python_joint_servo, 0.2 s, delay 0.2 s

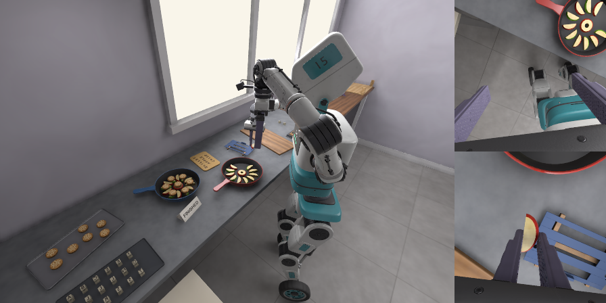R joints 65 73 -64 126 -95 96 -29, 355 -312 949, 0 0 -100, 99 -17 0, 22. L joints 154 35 -108 95 143 -107 60, 326 164 1294, 0 0 -100, 0 -100 0, 128. Torso joints 391. Base. Camera 328 895 1718, 14 -81 -57, -99 -17 0
right.servo_j([1.134, 1.271, -1.111, 2.200, -1.651, 1.677, -0.505])
right.gripper.move(0.022)
left.servo_j([2.686, 0.605, -1.884, 1.655, 2.496, -1.863, 1.043])
left.gripper.move(0.128)
torso.move(0.391)
base.move(0.000, 0.000, 0.000)

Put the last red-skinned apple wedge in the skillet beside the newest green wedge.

right.servo_j([1.208, 0.888, -1.201, 2.089, -1.725, 1.742, -0.345])
right.gripper.move(0.019)
left.servo_j([2.687, 0.604, -1.883, 1.652, 2.497, -1.864, 1.043])
